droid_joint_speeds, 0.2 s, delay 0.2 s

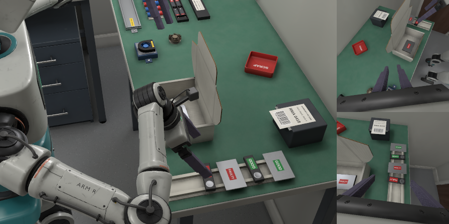R joints 73 42 -76 120 -130 94 82, 505 -168 105, 50 -7 -86, -16 -99 -1, 128. L joints 66 47 -33 85 -97 103 -31, 552 281 216, 22 -39 -89, -87 -50 0, 30. Torso joints 384. Base. Camera 179 -897 1061, 22 67 -71, 95 -31 0

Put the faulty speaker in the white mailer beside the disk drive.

[-0.01, 0.01, 0.01, 0.00, -0.01, -0.01, 0.02, 0.00, 0.00, 0.00, 0.00, 0.00, 0.00, 0.00, 0.00, 0.76, 0.000, 0.000, 0.000, 0.00]
